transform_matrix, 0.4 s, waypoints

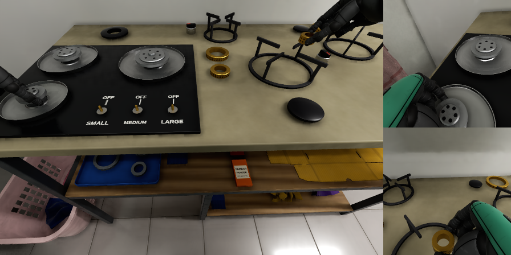R 688 -318 102, 21 53 -82, 93 -36 1, 18, tips 15 23 124, 15 68 125, 6 45 63, -10 43 56, -22 42 51. L 556 360 31, 26 -22 -94, -64 -77 0, 35, tips 14 -11 124, 14 -77 125, 6 -45 63, -10 -42 56, -22 -41 51. Base. Camera 240 -2 285, 64 -2 -77, -2 -100 1
right matrix: 0.289 0.933 0.214 0.688 0.765 -0.360 0.534 -0.318 0.575 0.009 -0.818 0.102; gripper: 0.018; thumb: 0.015 0.023 0.124; index: 0.015 0.068 0.125; middle: 0.006 0.045 0.063; ring: -0.010 0.043 0.056; little: -0.022 0.042 0.051
left matrix: 0.720 -0.642 0.265 0.556 -0.603 -0.767 -0.221 0.360 0.345 0.000 -0.939 0.031; gripper: 0.035; thumb: 0.014 -0.011 0.124; index: 0.014 -0.077 0.125; middle: 0.006 -0.045 0.063; ring: -0.010 -0.042 0.056; little: -0.022 -0.041 0.051
base: 0.000 0.000 0.000

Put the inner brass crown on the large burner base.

right matrix: 0.240 0.954 0.178 0.694 0.782 -0.299 0.547 -0.251 0.575 0.008 -0.818 0.101; gripper: 0.004; thumb: 0.017 0.045 0.118; index: 0.018 0.048 0.118; middle: 0.006 0.044 0.062; little: -0.021 0.042 0.052
left matrix: 0.720 -0.642 0.264 0.556 -0.603 -0.767 -0.220 0.360 0.344 0.000 -0.939 0.032; gripper: 0.037; thumb: 0.014 -0.010 0.124; index: 0.014 -0.079 0.125
